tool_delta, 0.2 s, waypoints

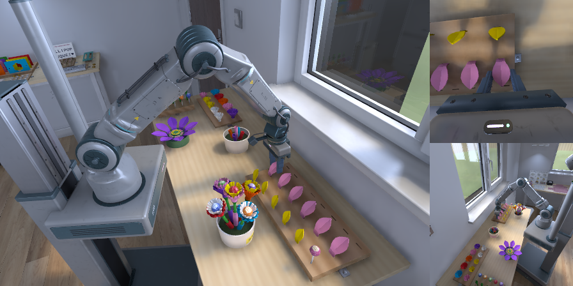R 170 666 741, 4 100 1, -33 0 94, 39. Base. Camera 704, -5 59 81, 100 9 0

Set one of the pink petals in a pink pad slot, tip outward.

R500500494500500500499 B500500500
